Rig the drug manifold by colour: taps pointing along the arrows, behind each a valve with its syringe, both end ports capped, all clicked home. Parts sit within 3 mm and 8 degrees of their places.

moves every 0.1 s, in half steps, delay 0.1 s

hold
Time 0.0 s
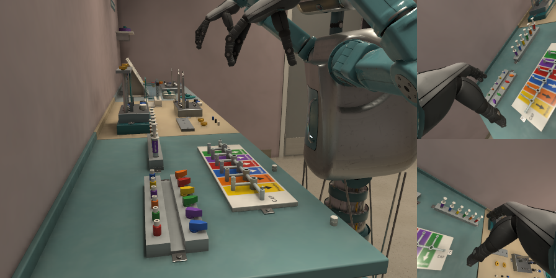C515 R507496523500600500401500513096t515488623i521606624m504606625e549463590 L526504419500600500599500487096t515512623i523394624m506394625e589508384

hold
Li501500500
Li502500500m501500500
Li502500500m502500500
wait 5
Rm500498500
Ri498500500m500481499
Ri496500500m500456485
Ri495500500m501445462
Rm502459456
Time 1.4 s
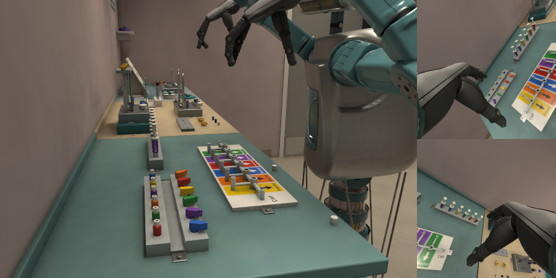C515 R507496523500600500401500513081t515488623i518606624m504562610e549463590 L526504419500600500599500487096t515512623i523394624m506394625e589508384

Ri498500500
Rm501496487
Rm501498493
Rm500500495
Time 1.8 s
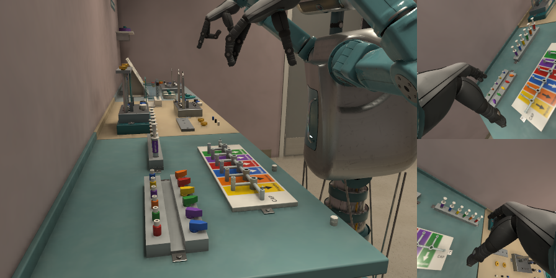C515 R507496523500600500401500513072t515488623i516605624m506544578e549463590 L526504419500600500599500487096t515512623i523394624m506394625e589508384

B500504503
B499515512
B499530523
B498544532
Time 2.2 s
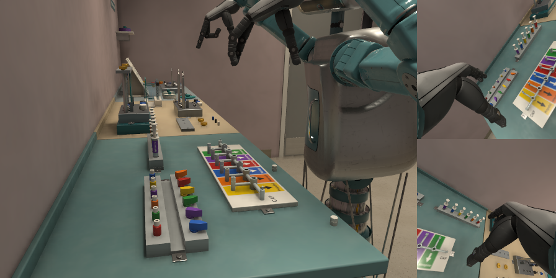C515 R506496514500600499400500510072t515488623i516605624m506544574e545463581 L529504410500600499600500490096t515512623i523394624m506394625e593508377

B497553538
B496557542
B497556542
B497551539
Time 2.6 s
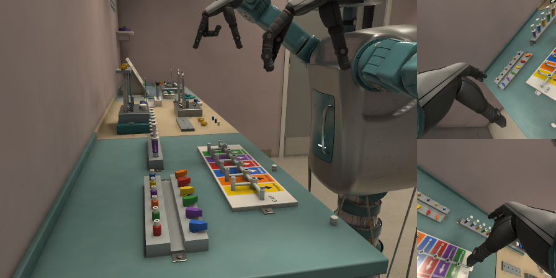C515 R506496474500600500400500497072t515488623i516605624m506544574e537463546 L542504374500600500600500503096t515512623i523394624m506394625e609508350

B497543532
B498531523
B499516512
hold
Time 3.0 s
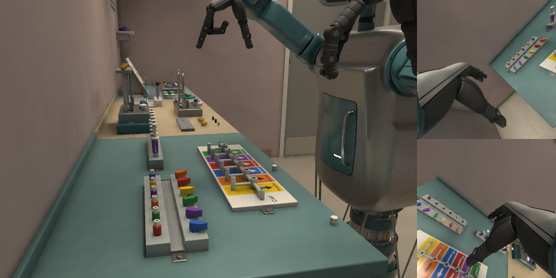C515 R509496450500600501401500490072t515488623i516605624m506544574e534463525 L553504353500600501599500510096t515512623i523394624m506394625e621508335

hold
hold
hold
hold
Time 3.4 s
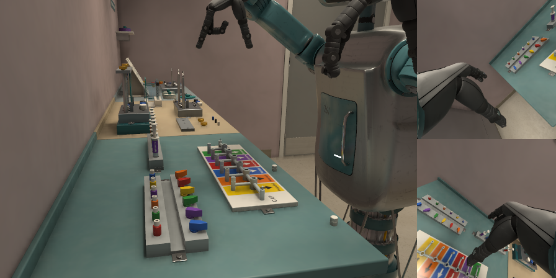C515 R509496452500600500400500490072t515488623i516605624m506544574e534463526 L552504355500600500599500510096t515512623i523394624m506394625e621508336

hold
hold
R496490505t500505501i500495501 Lt500495501i500509501m500506500
R489484513498500499500t500511501i499489501 L500502500t500490501i500514501m500511500
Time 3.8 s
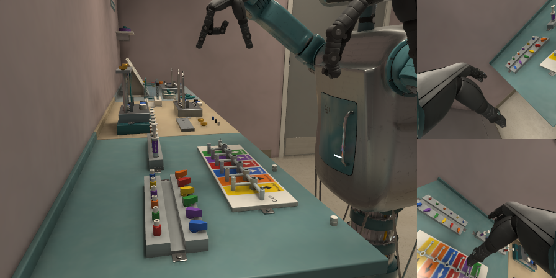C515 R509496452500600500400500490070t515489623i516604624m506544574e534463526 L552504355500600500599500510096t515511623i523397625m506395625e621508336

R471496530496498499500t500512501i500489501 Lt500488501i501514500m500512500
R456518547496498500500t500513500i500488500 L499500502t500487500i501511500m500512500
R445538560494498500500t500512500i500487500 Lt500488500i500512500m500512500
R438550566492496499500t500513500i500487500 Lt500488500i500513500m500512500
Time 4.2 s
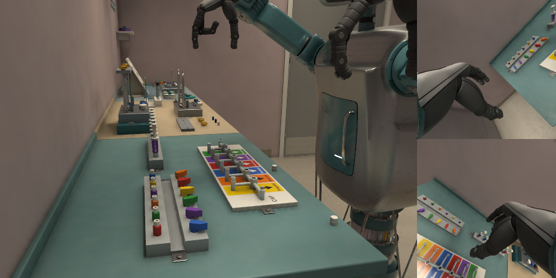C515 R500498460500600496401500489046t515505624i515588625m506544574e531468536 L552504355500600500599500510067t515495624i524414625m506411625e621508336

R435556569490496498500t500513500i500487500 Lt500487500i500512500m500512500
R434558571490496498500t500512500i500489500e492554583 Lt500489500i500512500m500512500
R437556570490496498500t500509500i500495500e499552577 Lt500490500i500505500m500512500
R437556570490496498500t500502500i500496500e503550570 Lt500491500i500505500m500505500
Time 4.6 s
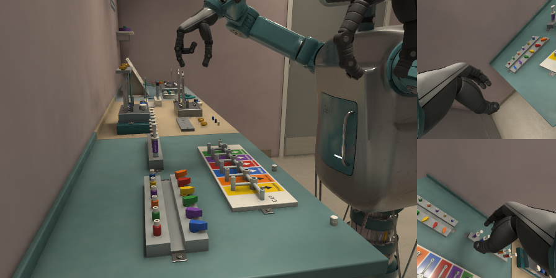C515 R487510475502599489401500486025t515519624i515574625m506544574e529479553 L552504355500600500599500510039t515482624i524429625m506426625e621508336

R435556569490496498500t500502500 Lt500497500i500503500m500505500
R435556569490496498500t500503499i500495499 Lt500497500
R435558569490496498500t501516497i502483497m500500497 Lt500497499i500502499m500503499
R435556569491498501500t500503500i500497500m501500500 Lt501484496i499508498m500508497
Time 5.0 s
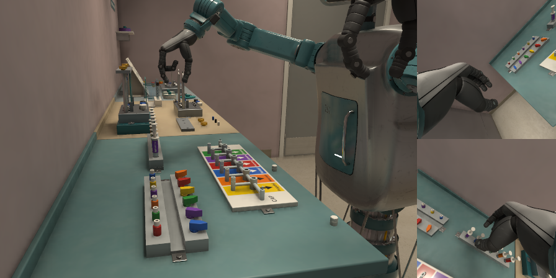C515 R473522490504598482402501482016t515525624i516567624m506544574e531491566 L552504355500600500599500510030t515476624i524432625m506431625e621508336

R438554568491498501500t500497501i499505501m500500501 Lt500498500i500501500m500501500
R442550563492498499500 Lt501491498i499504499m500504499
R455540549 Lt499507502i501496501m500497502
R470528534497498501500
